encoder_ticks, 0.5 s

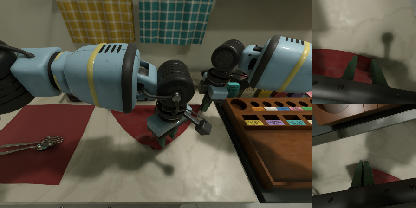R joints 129 35 -98 87 97 -83 -38, 582 -184 833, -1 7 -100, -100 1 1, 2. L joints 132 8 -97 99 -82 83 -52, 442 -34 841, 0 1 -100, -63 78 1, 32. Torso joints 303. Base. Head 0 45. Camera 227 0 1206, 71 0 -71, 0 -100 0
3519,2448,936,3041,3157,1103,1616,2,3554,2142,942,3174,1111,2995,1461,32,303,0,0,2048,2049,2559

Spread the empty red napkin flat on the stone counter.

3519,2448,937,3041,3157,1104,1615,0,3548,2142,940,3175,1105,2987,1459,32,303,0,0,2048,2049,2559
